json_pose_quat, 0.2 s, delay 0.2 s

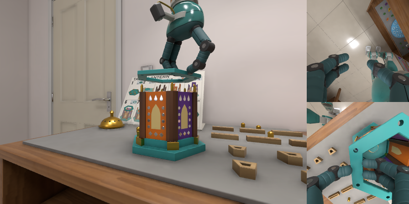R 422 -224 180, 0 -1 -100, 98 18 0, 16, tips 0 -18 129, 12 15 130, -12 15 131. L 327 323 235, 0 0 -100, 0 -100 0, 35, tips 0 27 145, 12 -25 146, -12 -25 146. Base. Head -25 0. Camera 180 -38 122, 91 -42 0, -42 -91 0
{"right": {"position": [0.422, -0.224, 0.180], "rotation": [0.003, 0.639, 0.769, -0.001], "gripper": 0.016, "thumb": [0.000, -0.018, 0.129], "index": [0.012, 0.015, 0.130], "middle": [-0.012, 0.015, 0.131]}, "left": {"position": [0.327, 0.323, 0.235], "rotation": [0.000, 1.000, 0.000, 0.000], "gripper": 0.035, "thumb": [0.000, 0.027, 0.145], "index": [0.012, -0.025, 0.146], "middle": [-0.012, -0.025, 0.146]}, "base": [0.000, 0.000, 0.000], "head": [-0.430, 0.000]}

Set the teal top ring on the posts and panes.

{"right": {"position": [0.422, -0.224, 0.177], "rotation": [0.003, 0.639, 0.769, -0.002], "gripper": 0.001, "thumb": [0.000, -0.009, 0.125], "index": [0.012, 0.008, 0.127], "middle": [-0.012, 0.007, 0.127]}, "left": {"position": [0.327, 0.324, 0.235], "gripper": 0.036, "index": [0.012, -0.026, 0.146], "middle": [-0.012, -0.026, 0.146]}}
